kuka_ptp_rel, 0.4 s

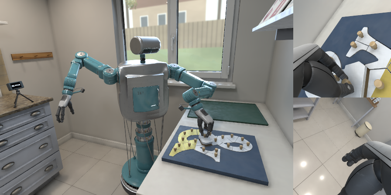R joints 69 147 -90 137 -106 29 -147, 198 -540 122, -5 0 -100, 88 -47 -5, 96, tips 15 -12 123, 21 106 124, 4 106 125. L joints 74 34 -70 97 33 -94 83, 591 200 62, 0 0 -100, -88 -47 0, 2, tips 16 -36 125, 16 -60 126, 7 -45 64. Torso joints 260. Base. Camera 1316 -299 527, -93 24 -28, 26 96 -4

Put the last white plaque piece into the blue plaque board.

L: PTP_REL {A1 -0.26, A2 0.08, A3 -0.07, A4 -0.10, A5 -0.19, A6 0.31, A7 0.03}
L: GRIP(0.0)
